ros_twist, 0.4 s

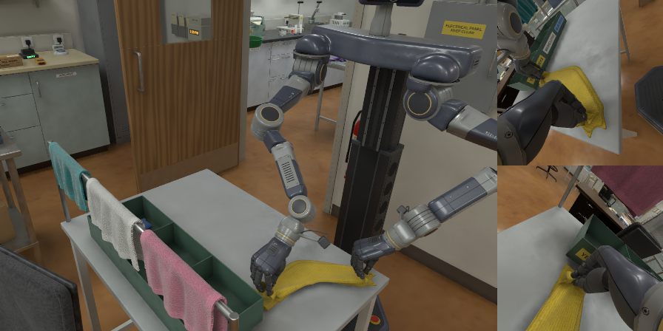R 586 113 37, 14 0 -99, 99 2 14, 0, tips 13 38 125, 24 47 125, 3 50 127, -13 47 122, -28 49 109. L 319 242 36, 0 0 -100, -56 83 0, 0, tips 13 -37 126, 17 -50 125, 4 -49 127, -13 -47 122, -28 -49 109. Base. Camera 1141 589 794, -62 -63 -46, -73 68 4

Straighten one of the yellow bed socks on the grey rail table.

right_twist: {linear: {x: -0.005, y: -0.010, z: -0.006}, angular: {x: 0.00, y: 0.00, z: 0.00}}
right_gripper: {position: 0.000}
right_thumb: {thumb_x: 0.000, thumb_y: 0.000, thumb_z: 0.000}
right_index: {index_x: 0.000, index_y: 0.000, index_z: 0.000}
right_middle: {middle_x: 0.000, middle_y: 0.000, middle_z: 0.000}
right_ring: {ring_x: 0.000, ring_y: 0.000, ring_z: 0.000}
right_little: {little_x: 0.000, little_y: 0.000, little_z: 0.000}
left_twist: {linear: {x: -0.008, y: -0.018, z: -0.007}, angular: {x: 0.00, y: 0.00, z: 0.00}}
left_gripper: {position: 0.000}
left_thumb: {thumb_x: 0.000, thumb_y: 0.000, thumb_z: 0.000}
left_index: {index_x: 0.000, index_y: 0.000, index_z: 0.000}
left_middle: {middle_x: 0.000, middle_y: 0.000, middle_z: 0.000}
left_ring: {ring_x: 0.000, ring_y: 0.000, ring_z: 0.000}
left_little: {little_x: 0.000, little_y: 0.000, little_z: 0.000}
cmd_vel: {linear: {x: 0.000, y: 0.000}, angular: {z: 0.000}}
